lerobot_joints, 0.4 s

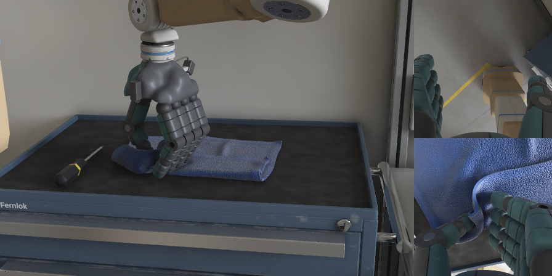R joints -16 65 105 64 -81 163, 310 -540 33, 1 2 -100, -90 -44 -1, 26, tips 0 -29 180, 43 23 183, 14 23 183, -14 23 183, -43 23 183. L joints 49 13 57 15 -104 97, 652 241 98, 0 0 -100, 0 -100 0, 156, tips 0 97 180, 43 -93 183, 14 -93 183, -14 -93 183, -43 -93 183. Torso joints 728. Camera -586 -41 407, 79 -53 -32, -56 -82 -3
{"right_j1.pos": -15.6, "right_j2.pos": 65.1, "right_j3.pos": 104.6, "right_j4.pos": 63.6, "right_j5.pos": -80.8, "right_j6.pos": 162.8, "right_grip.pos": 17, "right_thumb_x.pos": 0.0, "right_thumb_y.pos": -28.8, "right_thumb_z.pos": 180.1, "right_index_x.pos": 42.7, "right_index_y.pos": 23.5, "right_index_z.pos": 183.3, "right_middle_x.pos": 14.2, "right_middle_y.pos": 23.5, "right_middle_z.pos": 183.3, "right_ring_x.pos": -14.2, "right_ring_y.pos": 23.5, "right_ring_z.pos": 183.3, "right_little_x.pos": -42.7, "right_little_y.pos": 23.5, "right_little_z.pos": 183.3, "left_j1.pos": 49.4, "left_j2.pos": 12.9, "left_j3.pos": 56.5, "left_j4.pos": 14.9, "left_j5.pos": -104.4, "left_j6.pos": 97.1, "left_grip.pos": 100, "left_thumb_x.pos": 0.0, "left_thumb_y.pos": 96.6, "left_thumb_z.pos": 180.2, "left_index_x.pos": 42.7, "left_index_y.pos": -93.4, "left_index_z.pos": 183.4, "left_middle_x.pos": 14.2, "left_middle_y.pos": -93.4, "left_middle_z.pos": 183.4, "left_ring_x.pos": -14.2, "left_ring_y.pos": -93.4, "left_ring_z.pos": 183.4, "left_little_x.pos": -42.7, "left_little_y.pos": -93.4, "left_little_z.pos": 183.4, "t1.pos": 728.4}

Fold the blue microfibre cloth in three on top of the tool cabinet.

{"right_j1.pos": -17.2, "right_j2.pos": 66.7, "right_j3.pos": 104.7, "right_j4.pos": 65.9, "right_j5.pos": -76.7, "right_j6.pos": 161.9, "right_grip.pos": 29, "right_thumb_x.pos": 0.0, "right_thumb_y.pos": -36.6, "right_thumb_z.pos": 180.1, "right_index_x.pos": 42.7, "right_index_y.pos": 35.2, "right_index_z.pos": 183.3, "right_middle_x.pos": 14.2, "right_middle_y.pos": 35.2, "right_middle_z.pos": 183.2, "right_ring_x.pos": -14.2, "right_ring_y.pos": 34.4, "right_ring_z.pos": 183.3, "right_little_x.pos": -42.7, "right_little_y.pos": 34.4, "right_little_z.pos": 183.3, "left_j1.pos": 49.4, "left_j2.pos": 12.9, "left_j3.pos": 56.5, "left_j4.pos": 14.9, "left_j5.pos": -104.3, "left_j6.pos": 97.1, "left_grip.pos": 100, "left_thumb_x.pos": 0.0, "left_thumb_y.pos": 96.6, "left_thumb_z.pos": 180.2, "left_index_x.pos": 42.7, "left_index_y.pos": -93.4, "left_index_z.pos": 183.4, "left_middle_x.pos": 14.2, "left_middle_y.pos": -93.4, "left_middle_z.pos": 183.4, "left_ring_x.pos": -14.2, "left_ring_y.pos": -93.4, "left_ring_z.pos": 183.4, "left_little_x.pos": -42.7, "left_little_y.pos": -93.4, "left_little_z.pos": 183.4, "t1.pos": 728.4}
